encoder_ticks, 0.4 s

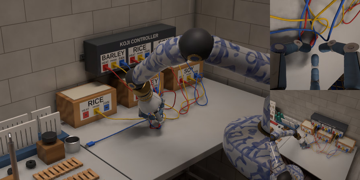R joints -65 62 -50 94 16 51 160, 512 128 843, 10 -54 -84, -78 -56 27, 20, tips 0 -18 133, 15 9 132, -16 9 133. Torso joints 536. Base. Camera -500 1107 1548, 70 -60 -38, -65 -76 -1
1308,2755,1480,3117,2224,2623,3864,20,0,-18,133,15,9,132,-16,9,133,536,0,0,2048

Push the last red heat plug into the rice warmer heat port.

1318,2725,1502,3152,2227,2564,3812,12,0,-12,130,8,5,127,-8,5,128,536,0,0,2048
